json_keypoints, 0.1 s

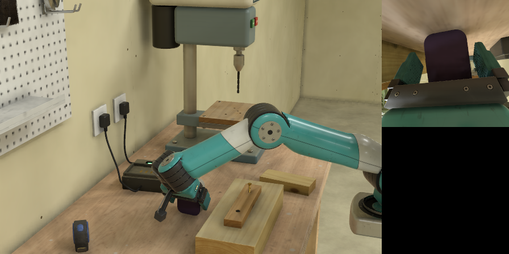R 748 -47 48, -7 -64 -76, 99 -11 0, 92. Camera 267 1291 741, 32 -89 -32, -94 -33 0
{"arm": {"points": [756.2, 30.1, 139.4, 691.8, -40.5, 47.6, 803.4, -53.2, 47.8]}}

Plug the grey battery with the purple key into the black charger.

{"arm": {"points": [756.3, 30.1, 139.2, 711.8, -42.8, 47.5, 783.6, -50.9, 47.7]}}
